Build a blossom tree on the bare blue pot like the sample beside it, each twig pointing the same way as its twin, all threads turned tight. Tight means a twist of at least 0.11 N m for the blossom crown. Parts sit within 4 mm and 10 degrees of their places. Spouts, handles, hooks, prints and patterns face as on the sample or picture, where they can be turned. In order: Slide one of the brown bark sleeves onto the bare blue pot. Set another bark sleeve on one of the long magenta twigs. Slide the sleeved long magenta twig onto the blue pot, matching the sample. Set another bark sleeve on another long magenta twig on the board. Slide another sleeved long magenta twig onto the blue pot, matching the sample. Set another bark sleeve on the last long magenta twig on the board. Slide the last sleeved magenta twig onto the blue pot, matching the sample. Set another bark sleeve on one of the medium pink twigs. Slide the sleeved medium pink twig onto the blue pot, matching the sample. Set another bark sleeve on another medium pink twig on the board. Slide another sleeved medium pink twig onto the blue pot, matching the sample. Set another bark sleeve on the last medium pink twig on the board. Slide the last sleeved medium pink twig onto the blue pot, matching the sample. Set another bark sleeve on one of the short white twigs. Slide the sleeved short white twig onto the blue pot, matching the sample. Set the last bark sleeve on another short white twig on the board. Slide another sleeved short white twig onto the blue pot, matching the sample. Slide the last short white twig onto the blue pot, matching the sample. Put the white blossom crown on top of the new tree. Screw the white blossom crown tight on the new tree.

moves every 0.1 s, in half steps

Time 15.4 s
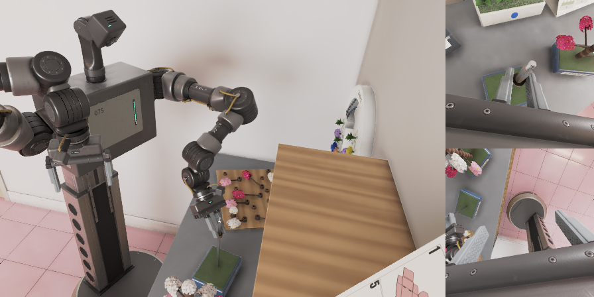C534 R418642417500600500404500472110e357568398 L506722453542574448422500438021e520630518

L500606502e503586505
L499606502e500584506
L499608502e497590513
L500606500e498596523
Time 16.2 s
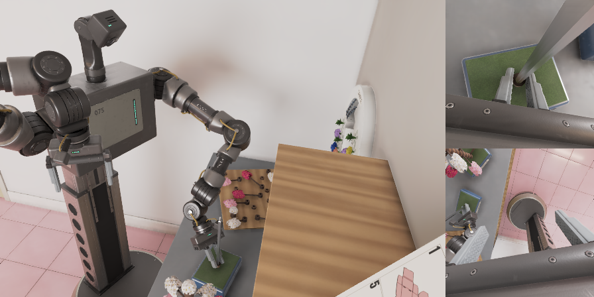C534 R418642418500600500404500472110e357568398 L506759453542574447422500438020e518664523

L500510500500500500510e501518514
Le502510510
hold
hold
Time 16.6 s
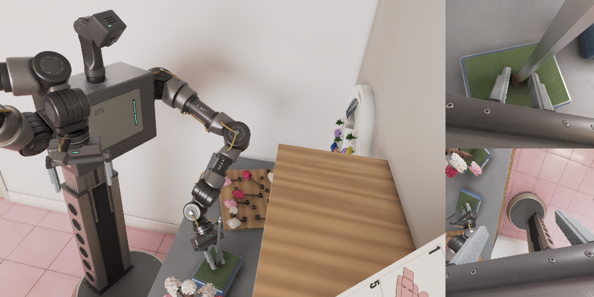C534 R418642418500600500404500472110e357568398 L506759453542574447422500438030e518667525

hold
hold
L492490508
L484482520
L481472540
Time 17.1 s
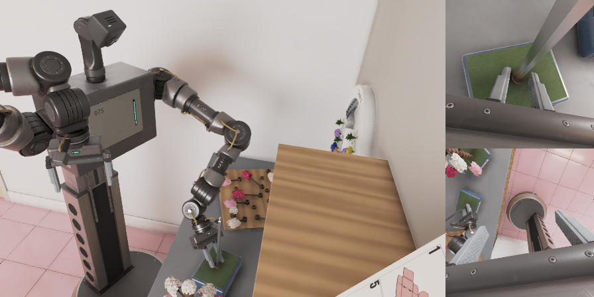C534 R418642417500600500404500472110e357568399 L504757455542574447422500438030e519666526

L488468559
L515476577500498500500
L544490592500496500500e543476582
L564500601500494500500e547490620
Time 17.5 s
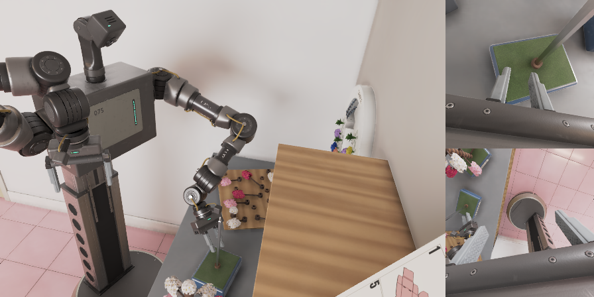C534 R418642417500600500404500472110e357568398 L507753470542574448422500437030e526662538

L572502608500494500500e539508655
L575504611500494500500e525518673
L575502609498494500500e505522678
L575502609498494500500e495508662
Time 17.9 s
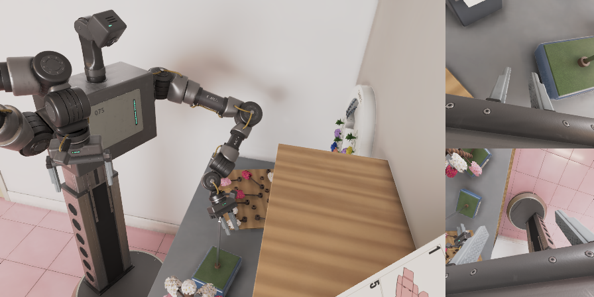C534 R419642418500600500404500472110e357568398 L522753492544575450425500433030e531665571

L575502609500494500500e486496644
L574502607500496498500e481486629
L577504609500494498500
L575504609500494500500
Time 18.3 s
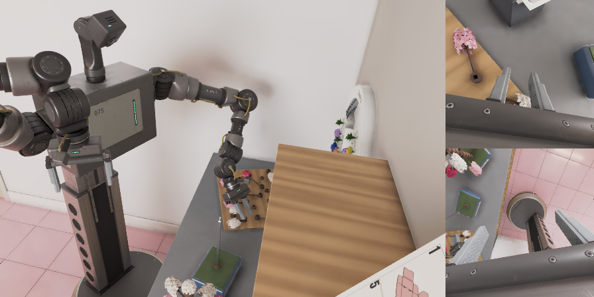C534 R418642417500600500404500472110e357568399 L537754514547574452428500431030e527663598

L575504611500494500500
L575506609500494500500
L572506608500494500500
L575506609500494500500
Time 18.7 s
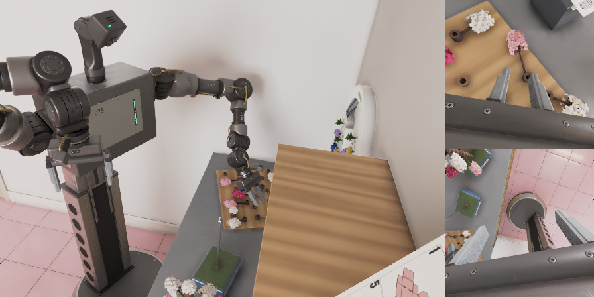C534 R418642418500600500404500472110e357568398 L552755537548574454431500428030e522657615

L572506608500494500500
L573508610500494500500
L573508610500494500500
L575508611500494500500
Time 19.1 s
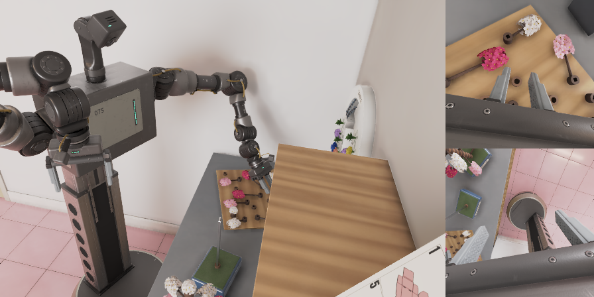C534 R418642418500600500404500472110e357568398 L567757560550574456434500425030e517653624

L574508607500494500500
L574508607502494500500
L574508607502492500500
L569508602
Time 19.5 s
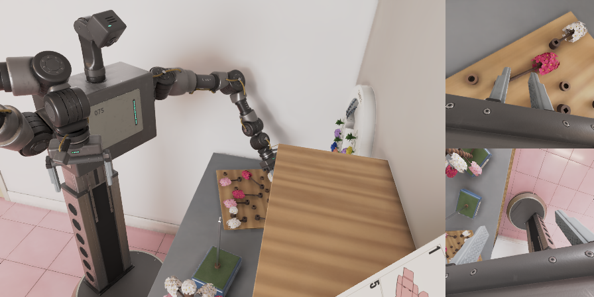C534 R418642418500600500404500472110e357568399 L583758582552575458437500422030e515654627

L559508588500494498500
L543504564
L526504539
L513500519500498500500
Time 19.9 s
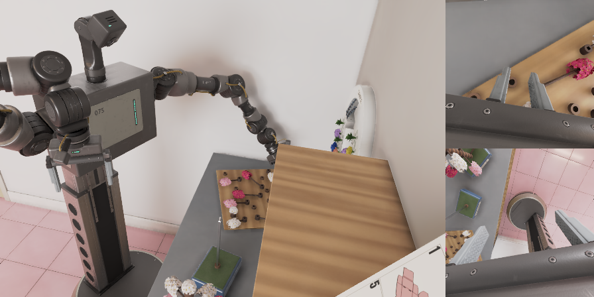C534 R418642418500600500404500472110e357568399 L592760596553574459439500421030e515658625

hold
L500500500
hold
hold
L500510500
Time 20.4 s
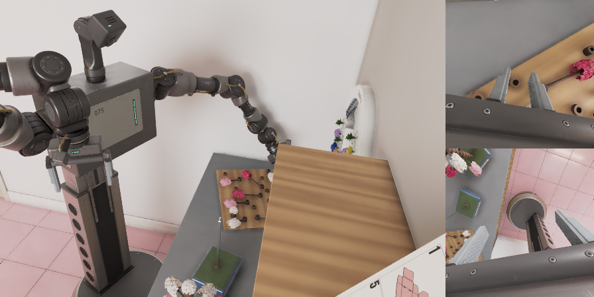C534 R418642418500600500404500472110e357568399 L592760597554574459440500420030e515659625

L498520500
L498534500
L500542502
L500540500
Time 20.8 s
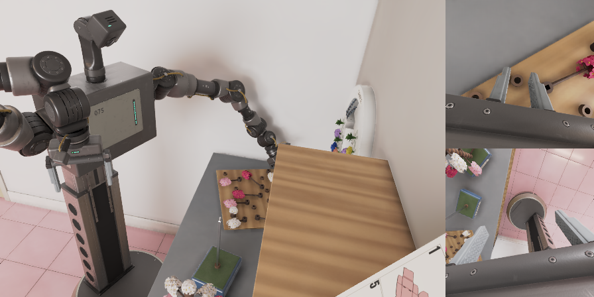C534 R418642418500600500404500472110e357568399 L592766597553574459440500420030e515665621

L500526500
L500512500
L500504500
hold
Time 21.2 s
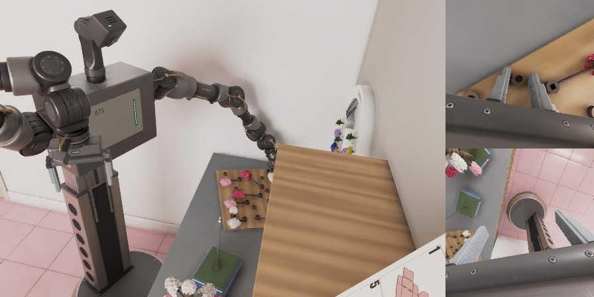C534 R418642418500600500404500472110e357568399 L592770597553574459440500420030e515669619

hold
L500500500500500500488
hold
hold
hold
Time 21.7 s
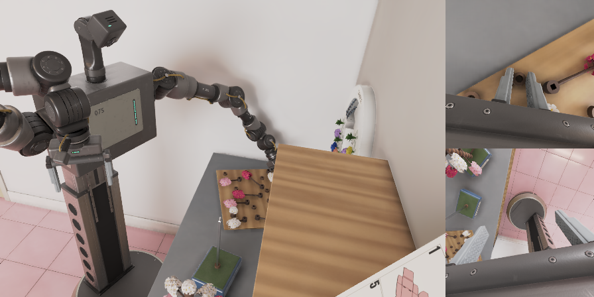C534 R418642418500600500404500472110e357568399 L592770597553574459440500420021e515669619

L498500500500500500496
hold
L500500500
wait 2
L500486500
L498470499500502500500
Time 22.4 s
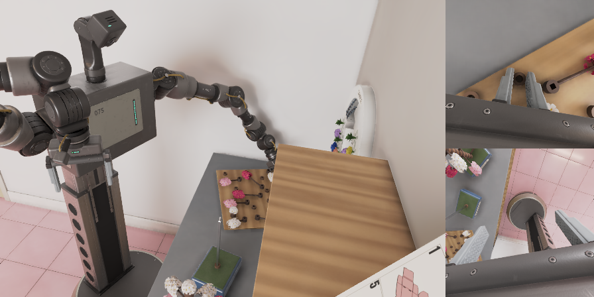C534 R418642418500600500404500472110e357568399 L592769597553574459440500420020e515668620

L489452497500506500500e504446526
L475450490500514500500
L456462480500526500500
L440482474500534500500
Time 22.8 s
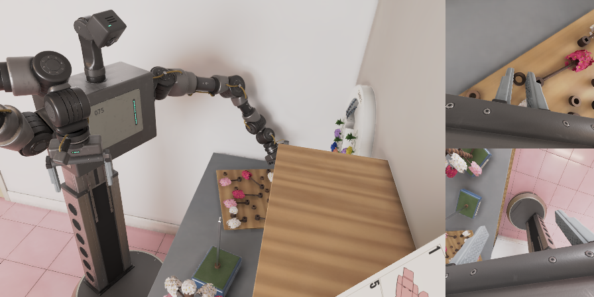C534 R418642418500600500404500472110e358568399 L587760595550574455432500426020e515657626

L447496476500532500500
L463500484500522500500
L484500492500512500500
hold
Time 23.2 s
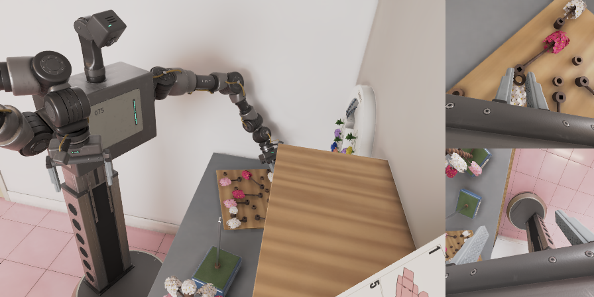C534 R418642418500600500404500472110e358568399 L579760592542574447421501438020e513655628

hold
L501500498498494500500
L503502495500488500500
L508504492500480500500
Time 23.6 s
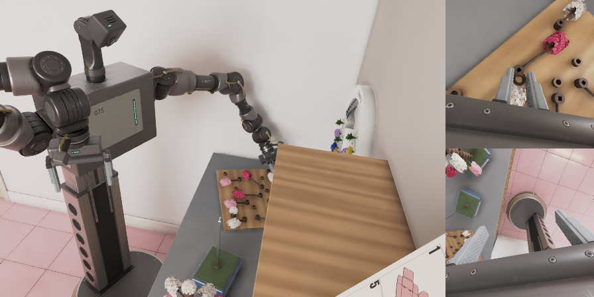C534 R418642418500600500404500472110e357568398 L579760591543574448423500436020e513655628

L512506489500472500500
L513508484500466502500
L513510484500462500500
L513512486500466500500
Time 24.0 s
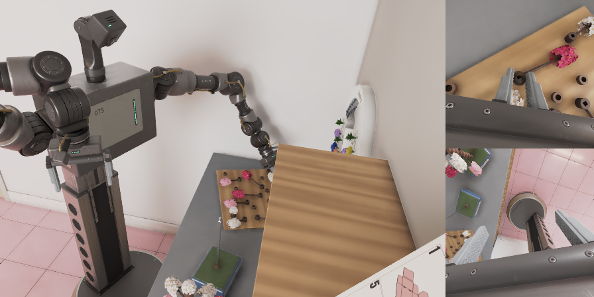C534 R418642418500600500404500472110e357568398 L582761588553574459440500420020e514656627

L508516490500474500500
L504518493500484500500
L502518500
L502512501
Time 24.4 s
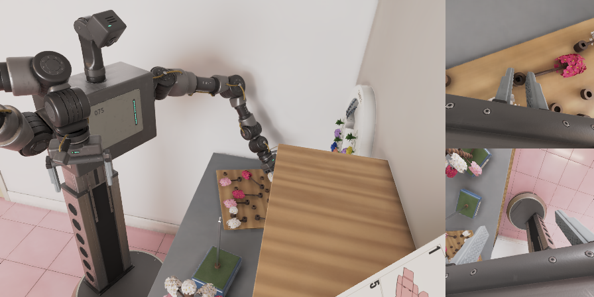C534 R418642418500600500404500472110e357568398 L584765587558574467451500413020e515658624

L500506500500500500510
L498502500500500500507
hold
hold
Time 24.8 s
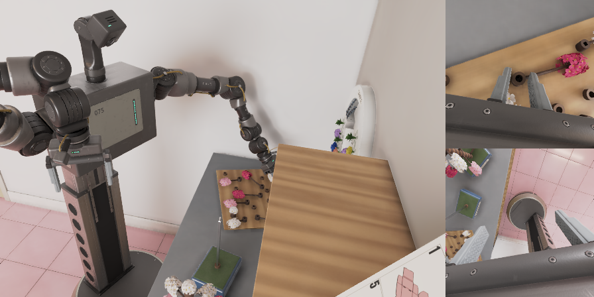C534 R418642418500600500404500472110e357568398 L583766587558574467450500413027e515659624

hold
L500500500500506500500
L500500498500514500500
L500502498500526500500
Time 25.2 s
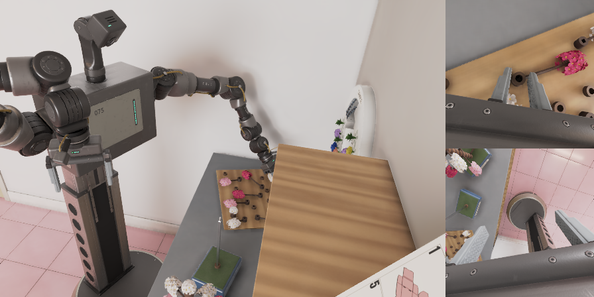C534 R418642418500600500404500472110e357568398 L583766587556574463445500417027e515659624

L500504498500538500500
L498504499500542500500
L497504497500540500500
L497508497500528500500
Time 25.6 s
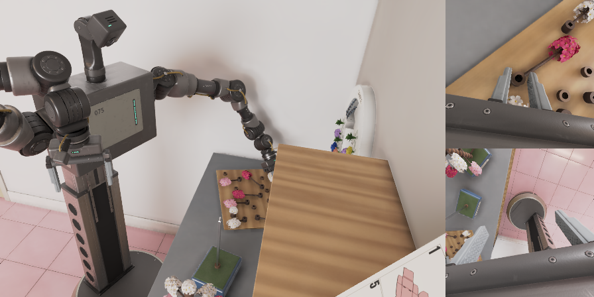C534 R418642418500600500404500472110e357568398 L583767587543574449424500435027e516662622

L498510500500516500500
L500508498
L500504500500502500491
hold
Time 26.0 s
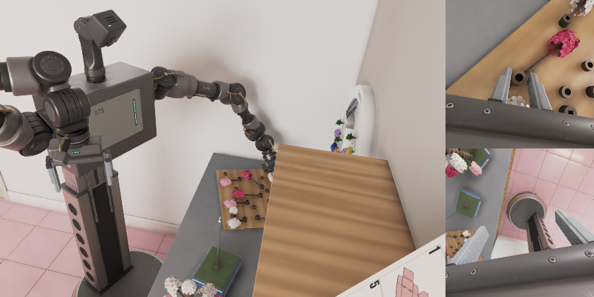C534 R418642418500600500404500472110e357568398 L583768586541574447421500439022e516665620

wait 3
L500500500500500500497
hold
hold
L500484500
L500466498
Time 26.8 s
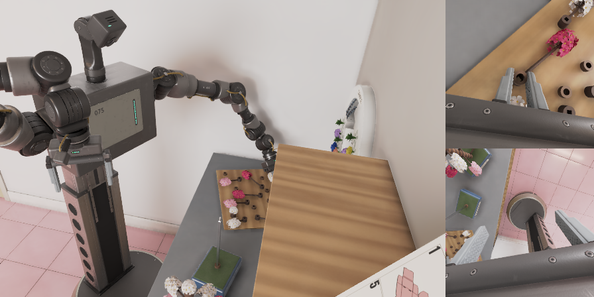C534 R418642418500600500404500472110e357568398 L583766586541574447421500439020e516664620

L501444487
L496430466500502500500
L493426430500506500500
L487436398500508500500
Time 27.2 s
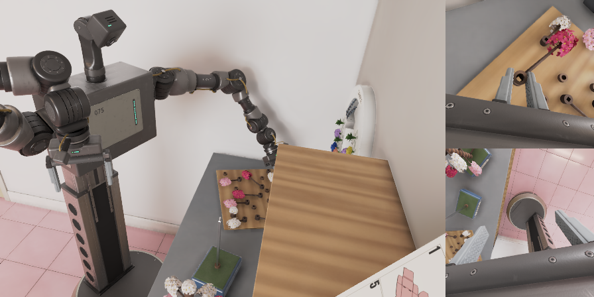C534 R418642418500600500404500472110e358568398 L582753577540574446420500440020e516653626

L486442378500510500500
L483444374500510500500
L479444373500510500500
L476444378500508502500
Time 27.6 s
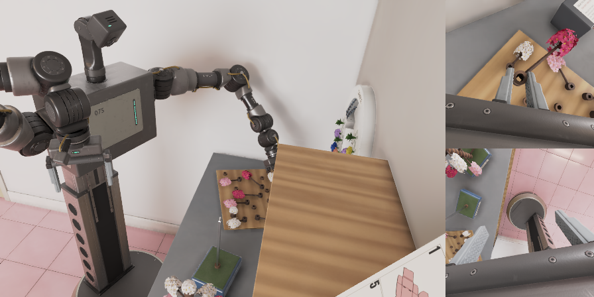C534 R418642418500600500404500472110e358568399 L578742551537574444416500446020e519647623

L471444377500510502500
L468444378500510500500
L462446380500510500500e529482451
L460444380498508500500e530478447
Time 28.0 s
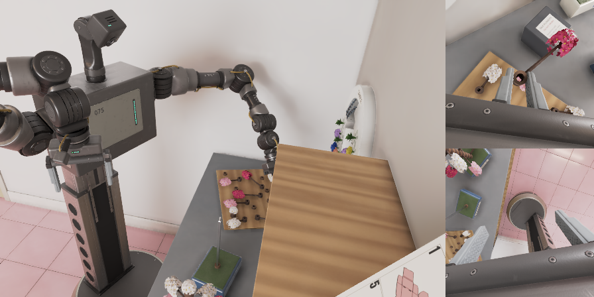C534 R418642418500600500404500472110e358568398 L572730526533574442413500451020e524644615

L454444382498510500500e531478441
L447446387500510500500
L442444391500510500500
L436446390500510500500
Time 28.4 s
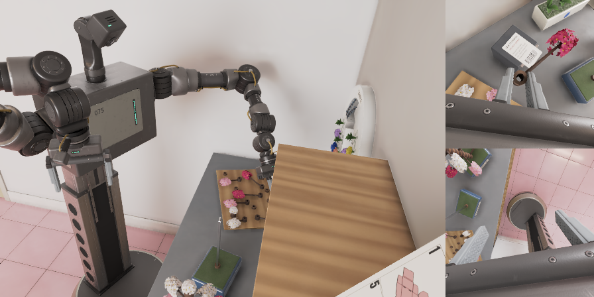C534 R418642418500600500404500472110e358568399 L561719503529574439409500457020e530640603

L430446394500508500500
L423448400500508500500e521470419
L416446403500510500500e518464415
L410450411500510502500e515464412
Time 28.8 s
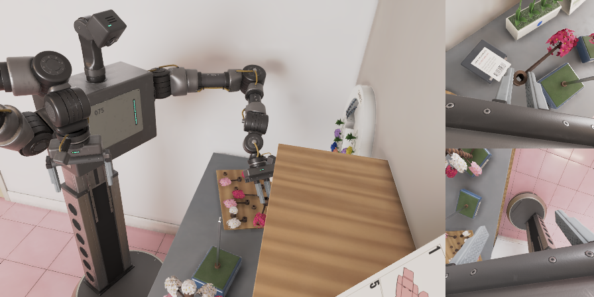C534 R418642418500600500404500472110e358568398 L545708483525574438407500463020e534634587

L401452418500508502500
L397454425500508500500
L390456431500508500500
L386460438500508500500e491454397
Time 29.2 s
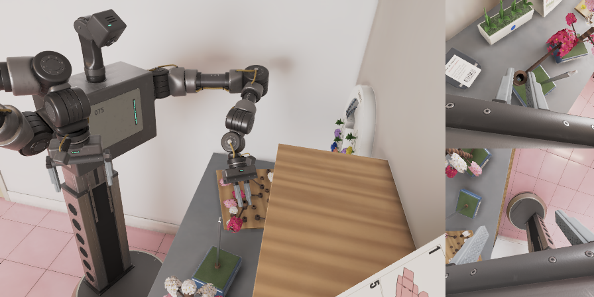C534 R418642418500600500404500472110e358568398 L523699467521574436405500468020e535628567

L390464449500508500500
L398470462500506500500
L424478476500504500500
L451488485
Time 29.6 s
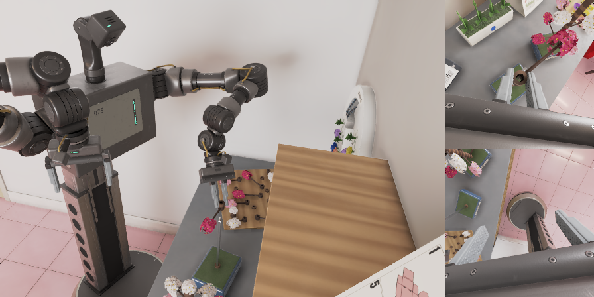C534 R418642417500600500404500472110e358568399 L505693460519574436404500472020e532619549

L478494495
hold
hold
hold
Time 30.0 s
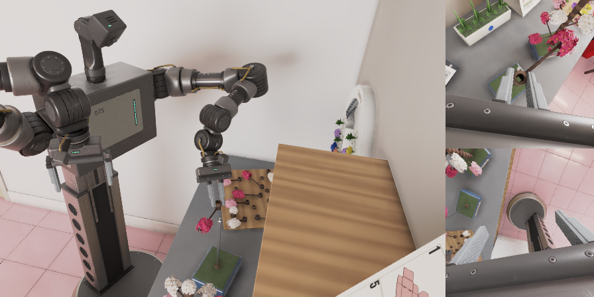C534 R418642418500600500404500472110e357568399 L503693460519574436404500472020e531618546

hold
L506502482
L510506467
L510518465
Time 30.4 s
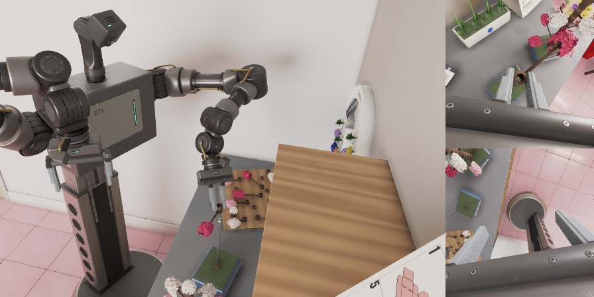C534 R418642418500600500404500472110e357568398 L504694455519574436404500472020e531619544

L508528473
L505534488
L501536498
L499538502
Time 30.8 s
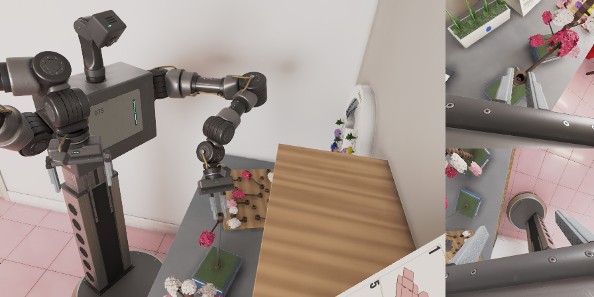C534 R418642417500600500404500472110e357568398 L505701453519574436404500472020e531625542

L500542500e501530498
L500560500
L500580500
L500600500
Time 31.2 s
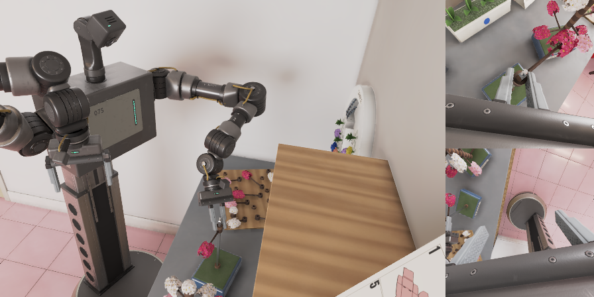C534 R418642417500600500404500472110e357568399 L505715453519574436404500472020e531635542

L500610500
L500618502e491592506
L500620502
L500616502
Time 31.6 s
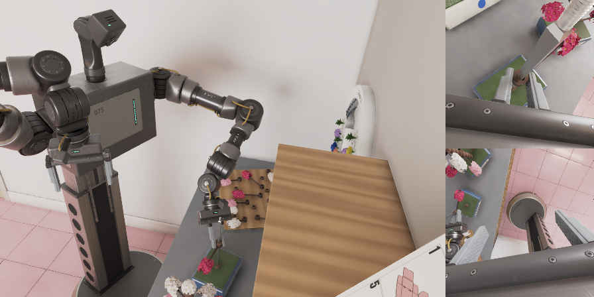C534 R418642418500600500404500472110e358568398 L505734453519572433404500472023e530653543

L501628504502500501497
L502624493507500502497
L504566491
L501528498
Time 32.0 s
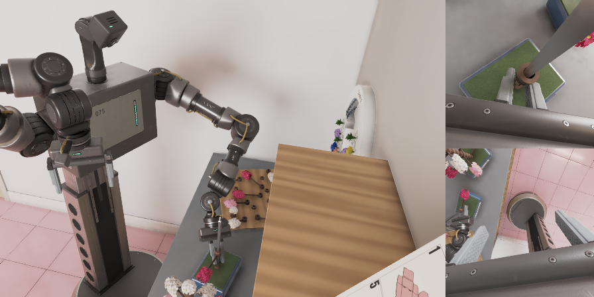C534 R419642417500600500404500472110e358568398 L506755452518575436404500473017e526667543

hold
hold
hold
L501502498
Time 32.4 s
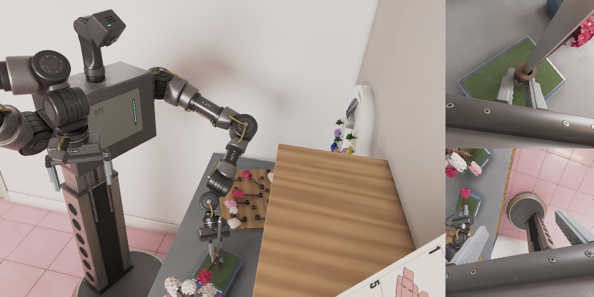C534 R418642418500600500404500472110e357568399 L505755453518574436404500472018e525668543

hold
hold
hold
L498498500500500500522
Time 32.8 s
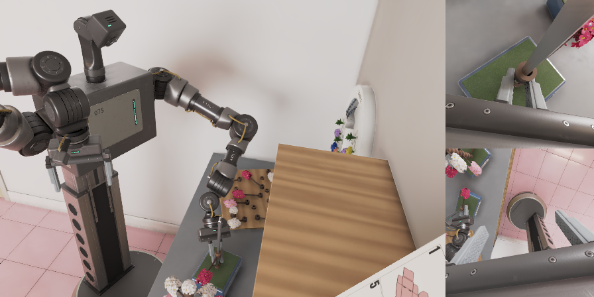C534 R418642418500600500404500472110e358568398 L505755453518574436404500472017e525668543

hold
hold
hold
hold
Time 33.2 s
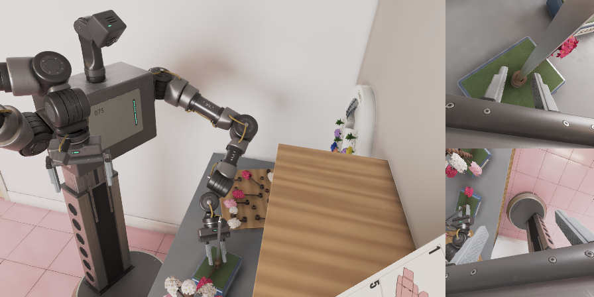C534 R418642417500600500404500472110e357568398 L505755453518575436404500472040e525668543

hold
hold
hold
L497492511500500500490
L495482528500498498500
